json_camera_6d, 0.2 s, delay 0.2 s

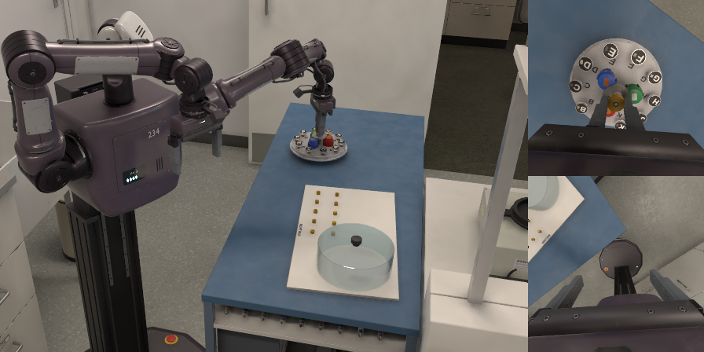R -157 -38 1499, -2 86 51, -71 35 -61, 110. L 192 -162 2204, -1 86 51, -21 -50 84, 25. Base. Camera 1952, 1 -86 -51
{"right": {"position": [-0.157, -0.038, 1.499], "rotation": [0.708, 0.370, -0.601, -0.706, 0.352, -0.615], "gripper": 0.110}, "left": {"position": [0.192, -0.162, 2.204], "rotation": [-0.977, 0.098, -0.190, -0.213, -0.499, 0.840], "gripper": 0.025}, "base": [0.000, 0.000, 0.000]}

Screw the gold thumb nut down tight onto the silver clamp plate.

{"right": {"position": [-0.157, -0.038, 1.499], "rotation": [0.708, 0.371, -0.601, -0.706, 0.352, -0.615], "gripper": 0.110}, "left": {"position": [0.192, -0.162, 2.204], "rotation": [-0.977, 0.098, -0.191, -0.214, -0.499, 0.840], "gripper": 0.037}, "base": [0.000, 0.000, 0.000]}
